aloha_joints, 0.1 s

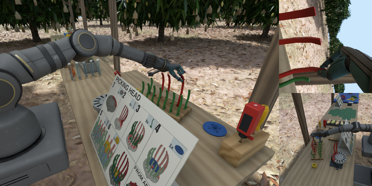R joints -28 71 -28 47 -57 20 55, 764 94 180, 43 -52 -74, 90 28 33, 0, tips 13 28 105, 14 44 106, 6 37 58. Torso joints 592. Base. Camera 209 -437 479, 43 78 -46, 87 -49 0
[-0.483, 1.247, -0.489, 0.822, -1.002, 0.342, 0.966, 0.00, 0.013, 0.028, 0.105, 0.014, 0.044, 0.106, 0.006, 0.037, 0.058, 0.592, 0.000, 0.000, 0.000]

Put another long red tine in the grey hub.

[-0.495, 1.127, -0.427, 0.866, -0.964, 0.429, 0.856, 0.00, 0.014, 0.037, 0.102, 0.015, 0.035, 0.103, 0.006, 0.037, 0.056, 0.592, 0.000, 0.000, 0.000]
